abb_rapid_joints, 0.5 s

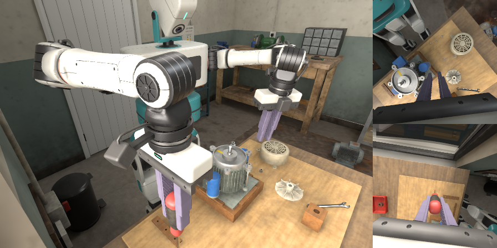R joints 117 33 -116 59 -65 93 101, 580 -302 260, 0 0 -100, -98 -17 0, 28. L joints 98 28 -85 87 103 -101 39, 468 117 214, -12 -3 -99, 36 93 -7, 18. Torso joints 388. Base. Camera 806 -425 597, -72 49 -49, 57 82 -2
T_ROB_R: MoveAbsJ [116.9,32.8,-116.5,58.8,-65.2,92.5,101.4], vmax, fine, tool0;
T_ROB_R: g_MoveTo 28.5;
T_ROB_L: MoveAbsJ [97.9,27.9,-85.3,86.5,103.2,-100.8,39.0], vmax, fine, tool0;
T_ROB_L: g_MoveTo 18.0;
Set_torso [388.4];
Set_base [0.0,0.0,0.0];

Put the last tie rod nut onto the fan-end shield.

T_ROB_R: MoveAbsJ [116.9,32.8,-116.5,58.9,-65.2,92.5,101.4], vmax, fine, tool0;
T_ROB_R: g_MoveTo 0.3;
T_ROB_L: MoveAbsJ [90.4,41.3,-90.7,102.6,92.4,-90.0,70.4], vmax, fine, tool0;
Set_base [0.0,-0.1,0.0];
